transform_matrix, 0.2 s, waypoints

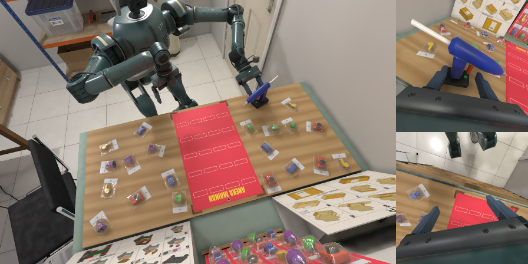R 393 -137 986, 0 0 -100, 0 100 0, 110. L 647 193 913, 86 -18 -48, -20 -98 2, 65. Base. Camera 942 -451 1661, -40 33 -86, 70 71 -5
right matrix: -1.000 0.000 0.000 0.393 0.000 1.000 0.000 -0.137 0.000 0.000 -1.000 0.986; gripper: 0.110
left matrix: 0.478 -0.197 0.856 0.647 -0.081 -0.980 -0.180 0.193 0.875 0.016 -0.485 0.913; gripper: 0.065
base: 0.000 0.000 0.000

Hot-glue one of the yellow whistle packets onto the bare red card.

right matrix: -1.000 0.000 -0.001 0.393 0.000 1.000 0.000 -0.137 0.001 0.000 -1.000 0.986
left matrix: 0.476 -0.197 0.857 0.671 -0.082 -0.980 -0.180 0.189 0.876 0.015 -0.483 0.899
